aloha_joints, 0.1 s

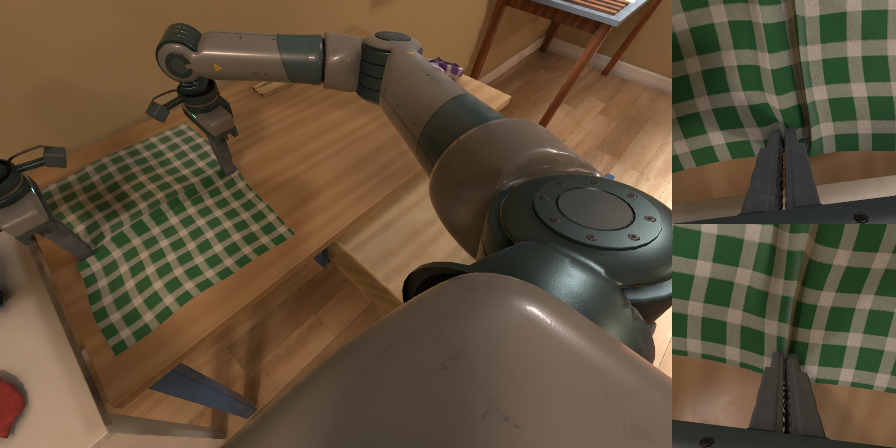R joints 77 36 -77 90 -101 95 -38, 663 -225 854, 0 0 -100, 100 0 0, 3. L joints 96 22 -109 87 -83 74 -27, 661 97 854, 0 -1 -100, -100 0 0, 4. Torso joints 653. Base. Head -43 54. Camera 108 -50 1368, 42 -40 -82, -68 -73 0
[1.681, 0.386, -1.898, 1.513, -1.452, 1.285, -0.476, 0.03, 1.335, 0.636, -1.339, 1.569, -1.765, 1.656, -0.672, 0.02, 0.653, 0.000, 0.000, 0.000, -0.750, 0.950]

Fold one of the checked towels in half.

[1.682, 0.388, -1.898, 1.514, -1.452, 1.287, -0.476, 0.05, 1.336, 0.636, -1.339, 1.566, -1.764, 1.658, -0.674, 0.04, 0.653, 0.000, 0.000, 0.000, -0.749, 0.950]
